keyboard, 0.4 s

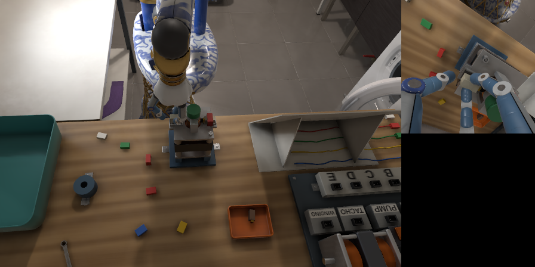R -38 591 419, 0 100 0, 100 0 10, 24, tips 0 -31 147, 14 4 149, -13 4 149. Camera 789, 5 85 52, 100 -6 0

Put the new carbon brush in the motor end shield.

> d1 f8 x15
